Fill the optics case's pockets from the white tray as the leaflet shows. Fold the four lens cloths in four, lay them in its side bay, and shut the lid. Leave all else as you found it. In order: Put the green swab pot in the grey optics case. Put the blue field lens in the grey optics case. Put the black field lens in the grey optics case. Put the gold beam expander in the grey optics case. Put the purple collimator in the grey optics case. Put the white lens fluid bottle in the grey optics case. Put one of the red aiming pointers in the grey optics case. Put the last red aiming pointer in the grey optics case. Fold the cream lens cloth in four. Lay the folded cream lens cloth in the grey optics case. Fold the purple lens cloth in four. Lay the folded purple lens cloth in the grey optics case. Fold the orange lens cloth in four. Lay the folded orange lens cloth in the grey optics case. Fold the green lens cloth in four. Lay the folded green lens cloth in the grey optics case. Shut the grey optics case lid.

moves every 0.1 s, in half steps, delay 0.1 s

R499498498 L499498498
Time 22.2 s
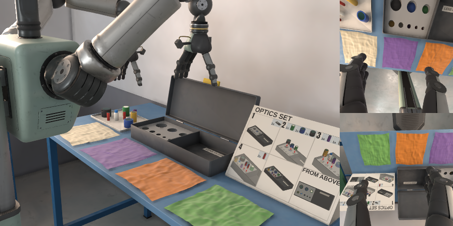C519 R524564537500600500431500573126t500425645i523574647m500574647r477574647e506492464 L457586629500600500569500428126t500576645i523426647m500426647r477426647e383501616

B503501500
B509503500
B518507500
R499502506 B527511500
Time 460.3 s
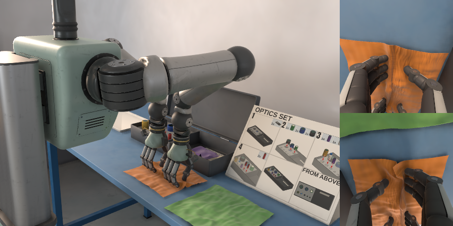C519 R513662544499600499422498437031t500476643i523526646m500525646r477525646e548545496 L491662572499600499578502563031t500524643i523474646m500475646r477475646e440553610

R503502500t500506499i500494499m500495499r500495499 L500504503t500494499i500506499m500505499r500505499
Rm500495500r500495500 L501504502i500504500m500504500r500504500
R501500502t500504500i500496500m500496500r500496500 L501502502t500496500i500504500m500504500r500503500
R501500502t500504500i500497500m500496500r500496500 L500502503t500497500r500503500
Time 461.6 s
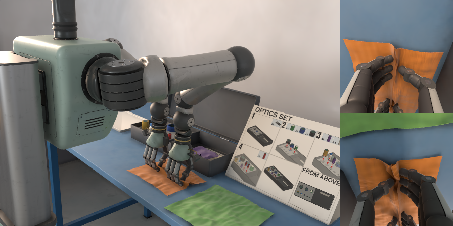C519 R515662544498600498422498437010t500487643i523515645m500514646r477514646e548545497 L492662573498600498578503563010t500513643i523485645m500485646r477485646e441553610

R504502502t500505498i500496499m500496499r500496499 L504504505t500494498i500504499m500505499r500505499
R504500502t500506498i500495499m500495499r500495499 Li500504500
Rt500506498 L501502502
R501500502i500497499m500496499r500497499 L501500502t500497499i500502500m500502500r500502500
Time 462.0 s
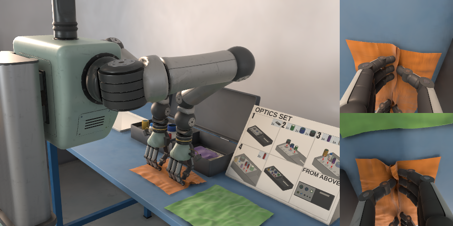C519 R516662545498600498422497437003t500491642i523511645m500512645r477510645e548546497 L493662574498600498578503563002t500509641i523490644m500489645r477490645e441552609

R501498502i500497499r500497499 L501500502i500502500m500503500
R501498502t500504499i500497500 L502500503r500502500
R501498502m500496499 Lt500497499
R501498502t500504499r500498500 L501500502
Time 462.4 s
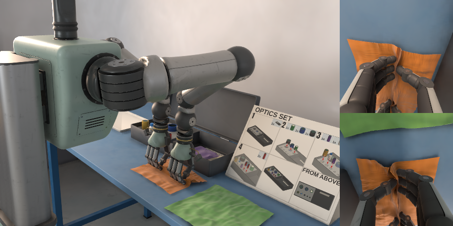C519 R516662546498600498422497438001t500492642i523509645m500511645r477509645e548545497 L493662574498600498578503563001t500508641i523491645m500490645r477491645e441552609

Ri500498500m500495499r500497500 Lt500496499i500501500m500503500
Rt500504499 Lr500502500
R499498498500500497500t500505498i500497499 L499498498503500498500i500502500
R499496498504500495500m500494498r500497499 L499496498504500495500t500496499m500504499
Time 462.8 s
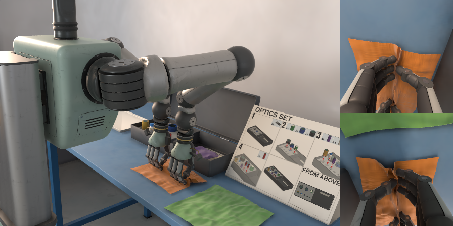C519 R516662546498600498422498438001t500492642i523508645m500511646r477508645e548545497 L494662575498600498578503563000t500508642i523491645m500490645r477492645e442552609

R499494498 Lt500495499i500502500
L497496500m500505499r500502500
R499496498 L499494498t500495498i500502499r500502499
R499494498 L499494498t500495498m500506498r500503499
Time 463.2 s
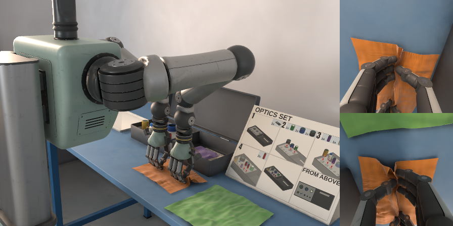C519 R516661546500600500422500437000t500493642i523507645m500510646r477507645e548545497 L494661575500600500578500563000t500507642i523493645m500489646r477493645e441552610

Lt500494498i500502500
R499498498t500505498
hold
Li500502500m500507498
Li500502499r500503499
R499494498 L499492498t500494497
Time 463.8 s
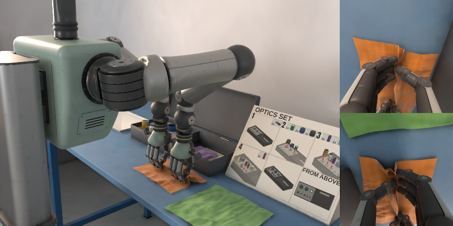C519 R516661546500600500422500437000t500493642i523507645m500510646r477507645e548544496 L494661575500600500578500563000t500507643i523494645m500489647r477494645e441551610

R499484498 L499484498i500502499m500508497
R499474498 L497476500
R499468498 L497468500
R499464498 L497464500
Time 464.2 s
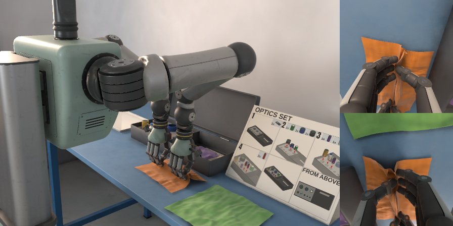C519 R517656546500600500422500437000t500493642i523507645m500510646r477507645e548541495 L494656575500600500578500563000t500507643i523495645m500489647r477494645e440549610

R500462500 L500462500
R500464500 L500462500
R500462500e496472495 L501462502
R503462500 L504462502
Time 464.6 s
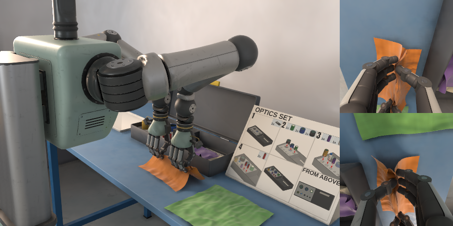C519 R517648546500600500422500438000t500493642i523507645m500510646r477507645e548536493 L494648575500600500578500563000t500507643i523495645m500489647r477494645e438544611

R505462504 L505464504
R506464505 L505464506
R506468505 L506468505
R508472507 L508472507
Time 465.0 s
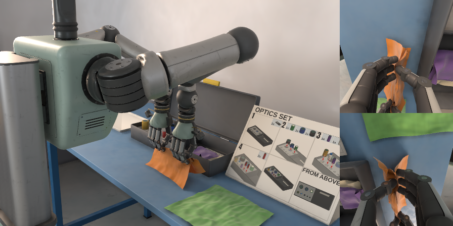C519 R518640547500600500422500437000t500493642i523507645m500510646r477507645e548531492 L496641576500600500578500563000t500507643i523495645m500489647r477494645e438539611

R508478507 L508478507
hold
R496500495 L496500498
R487510490 L487510490
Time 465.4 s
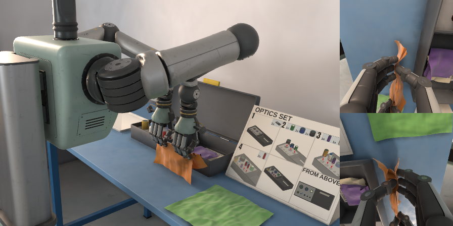C519 R519638548500600500422500437000t500493642i523507645m500510646r477507645e548529491 L497638577500600500578500563000t500507643i523495645m500489647r477494645e437538610

R481518485 L479518483
R476522478502500499500 L475520481502500499500
R474520477502500496500 L474520480503500498500e498506504
R474518480504500495500 L473518478504500495500
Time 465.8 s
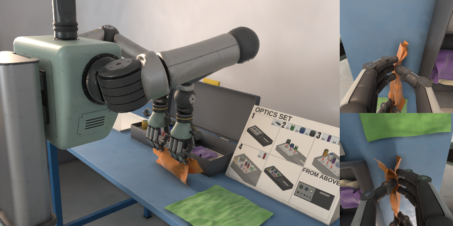C519 R515643544501600501422502437000t500493642i523507645m500510646r477507645e548532492 L492643573501600501578499563000t500507643i523495645m500489647r477494645e437540611

R474518480504500495500 L473518478505500494500
R473520478505500494500 L474520480505500494500
R476518478505500494500 L476518478504500495500
R476518478506500495500r500498499 L474518480505500494500
